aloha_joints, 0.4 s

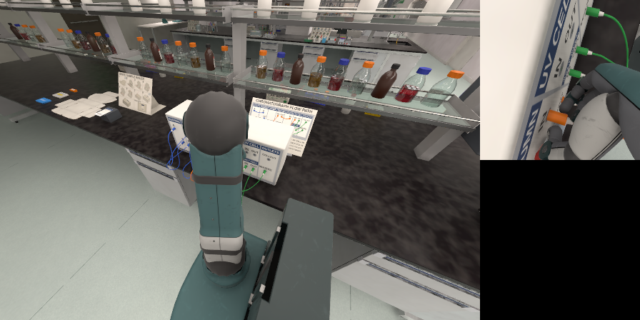R joints 68 9 128 17 139, 253 -455 993, 65 -56 -51, -59 6 -81, 12, tips 17 28 106, 17 66 108, 7 44 72. Torso joints 606. Base. Head -66 46. Camera -27 99 1559, 29 -64 -72, -91 -41 0
[1.192, 0.149, 2.235, 0.294, 2.427, 0.12, 0.017, 0.028, 0.106, 0.017, 0.066, 0.108, 0.007, 0.044, 0.072, 0.606, 0.000, 0.000, 0.000, -1.149, 0.798]

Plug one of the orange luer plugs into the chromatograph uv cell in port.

[1.200, 0.065, 2.305, 0.309, 2.420, 0.12, 0.017, 0.028, 0.106, 0.017, 0.066, 0.108, 0.006, 0.044, 0.075, 0.606, 0.000, 0.000, 0.000, -1.147, 0.798]
